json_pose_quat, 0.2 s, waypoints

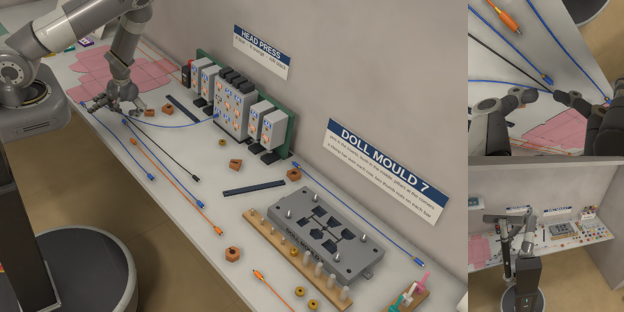R 400 177 54, 6 21 -98, -79 61 9, 25, tips 0 -25 158, 30 124 157, 0 23 160, -30 125 157. Base. Camera -28 -1224 1107, 42 62 -66, 86 -51 6
{"arm": {"position": [0.400, 0.177, 0.054], "rotation": [0.074, -0.432, 0.895, 0.083], "gripper": 0.025, "thumb": [0.000, -0.025, 0.158], "index": [0.030, 0.124, 0.157], "middle": [0.000, 0.023, 0.160], "ring": [-0.030, 0.125, 0.157]}, "base": [0.000, 0.000, 0.000]}

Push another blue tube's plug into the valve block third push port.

{"arm": {"position": [0.398, 0.173, 0.023], "rotation": [0.073, -0.431, 0.896, 0.083], "thumb": [0.000, -0.026, 0.158]}}
